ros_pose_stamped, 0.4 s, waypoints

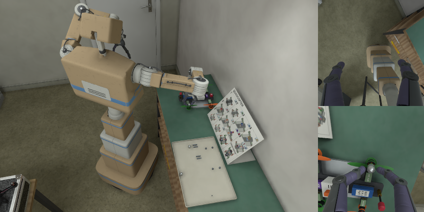R 278 -478 81, 0 0 -100, -59 81 0, 26, tips 0 -22 146, 0 21 146. L 383 144 280, 0 0 -100, 0 -100 0, 126, tips 0 75 146, 0 -74 147. Base. Camera -794 -727 1293, 60 28 -75, 41 -91 -1
right_pose: {position: {x: 0.2782, y: -0.4784, z: 0.0814}, orientation: {x: -0.310, y: 0.951, z: -0.001, w: 0.001}}
right_gripper: {position: 0.0261}
right_thumb: {thumb_x: 0.0000, thumb_y: -0.0215, thumb_z: 0.1463}
right_index: {index_x: 0.0000, index_y: 0.0212, index_z: 0.1465}
left_pose: {position: {x: 0.3833, y: 0.1437, z: 0.2797}, orientation: {x: -1.000, y: 0.000, z: 0.000, w: 0.001}}
left_gripper: {position: 0.1261}
left_thumb: {thumb_x: 0.0000, thumb_y: 0.0745, thumb_z: 0.1460}
left_index: {index_x: 0.0000, index_y: -0.0741, index_z: 0.1465}
base: {forward: 0.0000, left: 0.0000, turn_left: 0.000}

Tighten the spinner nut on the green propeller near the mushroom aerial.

right_pose: {position: {x: 0.2778, y: -0.4785, z: 0.0804}, orientation: {x: -0.692, y: 0.722, z: 0.002, w: 0.000}}
right_gripper: {position: 0.0235}
right_thumb: {thumb_x: 0.0000, thumb_y: -0.0185, thumb_z: 0.1463}
right_index: {index_x: 0.0000, index_y: 0.0187, index_z: 0.1465}
left_pose: {position: {x: 0.3831, y: 0.1435, z: 0.2799}, orientation: {x: -1.000, y: 0.000, z: 0.000, w: 0.001}}
